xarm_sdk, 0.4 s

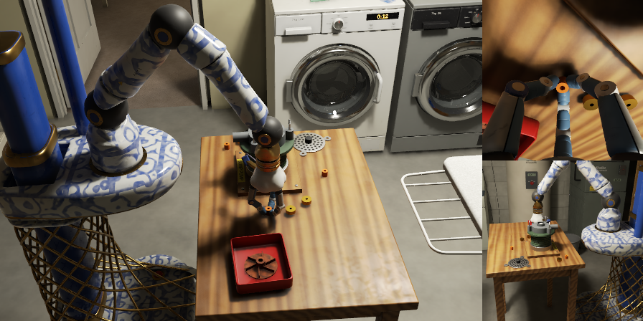R 470 -149 818, 0 0 -100, 99 13 0, 10, tips 0 -14 146, 12 7 146, -9 7 146. Base. Camera 410 -1197 1784, -1 80 -61, 100 -3 -4
arm.set_servo_cartesian([470.3, -149.3, 817.8, 179.8, 0.0, 97.4])
arm.set_gripper_position(61)
arm.move_thumb(0.0, -13.9, 145.9)
arm.move_index(11.8, 6.9, 145.7)
arm.move_middle(-9.5, 6.9, 145.7)
base.move(0.0, 0.0, 0.0)

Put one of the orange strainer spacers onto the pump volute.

arm.set_servo_cartesian([468.4, -141.5, 878.3, 179.8, 0.0, 97.4])
arm.set_gripper_position(0)
arm.move_thumb(0.0, 0.0, 139.1)
arm.move_index(-5.7, -3.1, 135.1)
arm.move_middle(6.7, -4.4, 135.0)
base.move(0.0, 0.1, 0.0)
